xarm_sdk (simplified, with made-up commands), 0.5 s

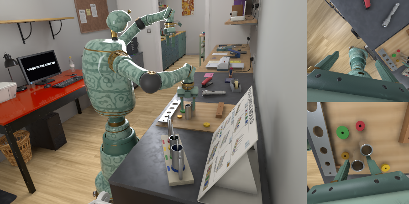R 401 -373 77, -1 0 -100, 91 -41 -1, 50. L 474 111 368, 0 0 -100, 0 -100 0, 110. Base. Camera -3 -1360 569, 19 90 -38, 97 -24 -8
right.set_servo_cartesian([400.8, -373.2, 77.5, -179.5, 0.5, 65.7])
right.set_gripper_position(388)
left.set_servo_cartesian([473.9, 110.7, 368.0, -180.0, 0.0, 0.1])
left.set_gripper_position(850)
base.move(0.0, 0.0, 0.0)

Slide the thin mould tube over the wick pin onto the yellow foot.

right.set_servo_cartesian([400.7, -373.1, 78.2, -179.5, 0.5, 65.7])
right.set_gripper_position(0)
left.set_servo_cartesian([473.7, 110.4, 368.0, -180.0, 0.0, 0.0])
